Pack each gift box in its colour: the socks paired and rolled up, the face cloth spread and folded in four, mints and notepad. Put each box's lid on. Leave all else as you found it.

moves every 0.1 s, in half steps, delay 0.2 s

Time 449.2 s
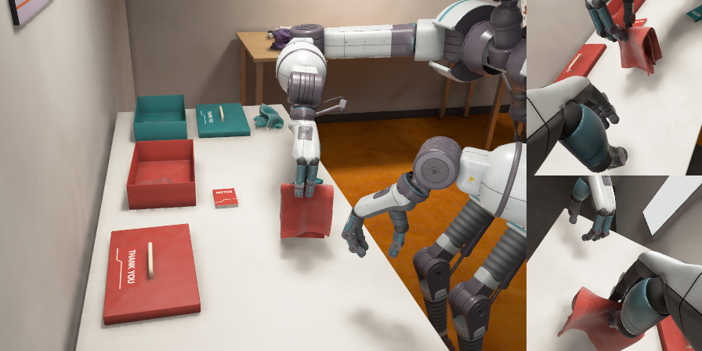C528 R532647519500600500488500401006t521547651i529573653m506574654e540590658 L568656466513599495591486462044t521474653i530410655m506410654e689600414

hold
hold
R498498500500502500500
R488496497496510502500
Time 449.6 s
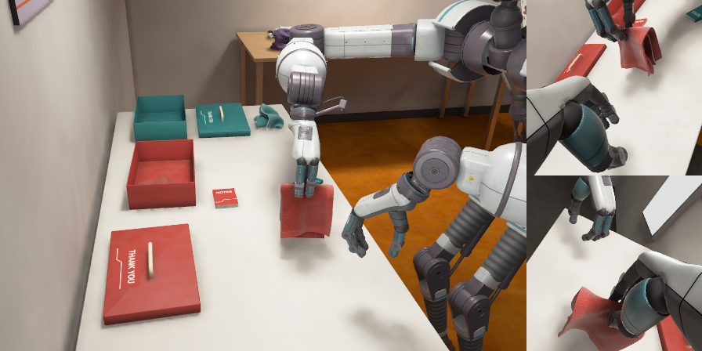C528 R532647519500600500488500401006t521547651i529573653m506574654e540590658 L568656466513599495591486462044t521474653i530410655m506410654e689600414

R477494494492518505500
R473494492492522505500t503513496
R473494492492522503500e501500506
R473494492490522505500e503502506
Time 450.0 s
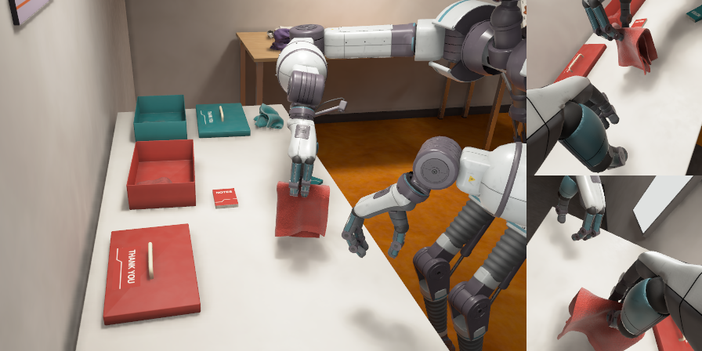C528 R528646518498600497479496402006t520548651i529573653m506574654e540590659 L568656466513599495591486462044t521474653i530410655m506410654e689600414

R471494493490522505500i500490497m500496498e503506506
R473492492490522505500t503513496
R473494492492522505500
R473492490490522505500t503514496
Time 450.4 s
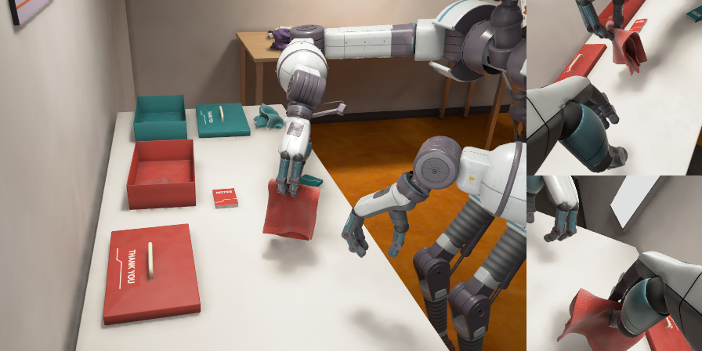C528 R522645516495599491463490408006t520548651i530573654m506574654e540590659 L568656466513599495591486462044t521474653i530410655m506410654e689600414

R473494490490522505500m501495498
R473496492492522505500
R473492492493524507500i500489496
R473494492490524505500t504514495m500494498
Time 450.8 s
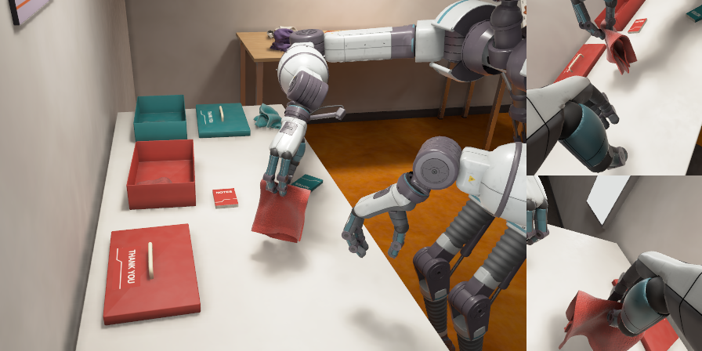C528 R516644514490599486449483416005t520549652i530573654m506575654e540594659 L568656466513599495591486462044t521474653i530410655m506410654e689600414

R475494492490522505500
R473496490493522509500e499514486
R473498488495522511500e498512480
R475500488495524511500e498518476
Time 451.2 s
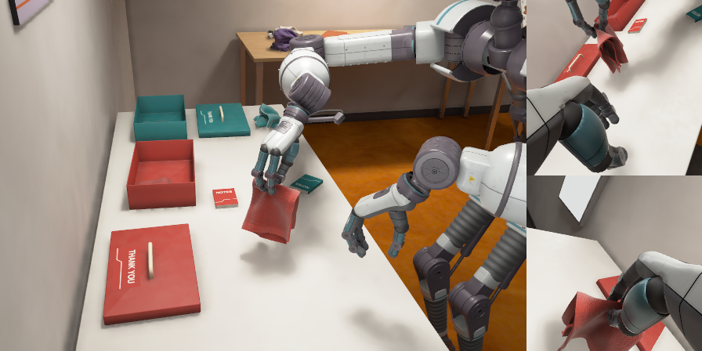C528 R510642512484597482436476427005t519549652i530573654m506575654e541598657 L568656466513599495591486462044t521474653i530410655m506410654e689600414

R475498488495524511500e500522474
R473500488495524512500e499520472
R473498490495524512500e499516470
R475502490495524511500e499518468
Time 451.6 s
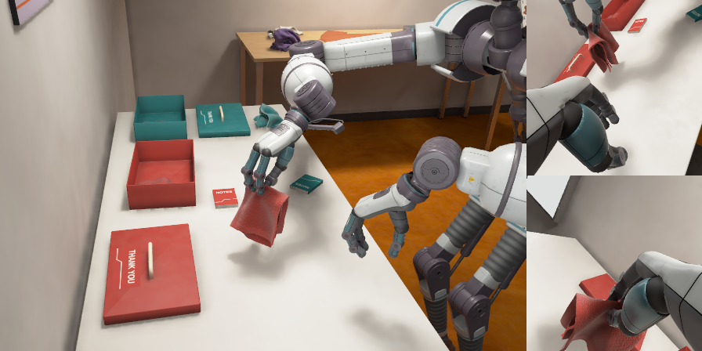C528 R504642510474595481426468440005t519549652i530573654m506575654e540602652 L568656466513599495591486462044t521474653i530410655m506410654e689600414

R475500488495524511500e499518464
R473500488495524512500e499516462
R473500488495524512500
R473500488495524512500
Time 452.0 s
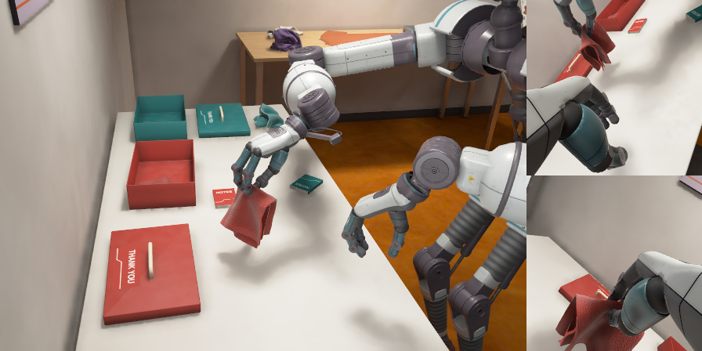C528 R496641507463591483419459458005t519549651i530573654m506575654e540606643 L568656466513599495591486462044t521474653i530410655m506410654e689600414

R475500488495524511500
R475500488495524511500
R473498486497524510500
R475500486497522510500e502506452
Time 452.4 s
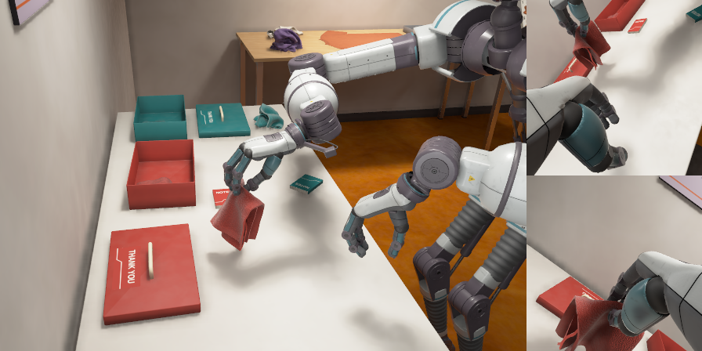C528 R491641505455588487416453473004t518549651i530572654m506575654e540609637 L568656466513599495591486462044t521474653i530410655m506410654e689600414

R475500488495522511500e502504458
R485500493497514508500
hold
R500500502
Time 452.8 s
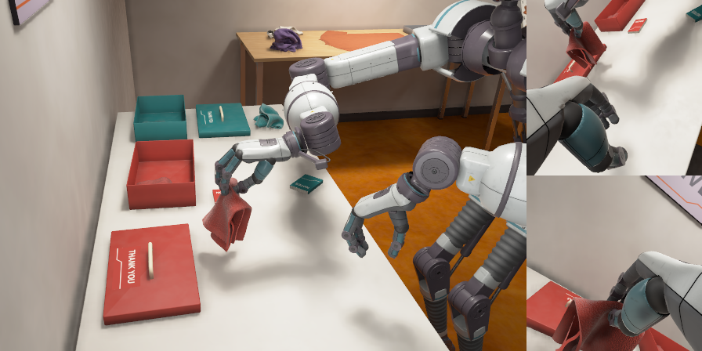C528 R485641503447584492416446488004t518549651i530572654m506575654e541611627 L568656466513599495591486462044t521474653i530410655m506410654e689600414

hold
hold
hold
hold
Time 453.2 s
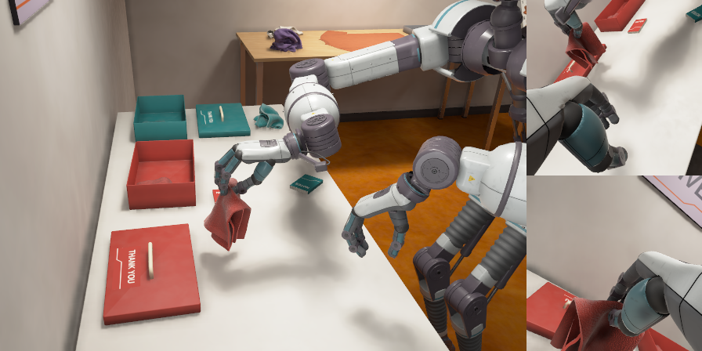C528 R485641503446584492417446488004t518549651i530572654m506575654e541611626 L568656466513599495591486462044t521474653i530410655m506410654e689600414

hold
B500499500
B500497500
L500500500 B499494500
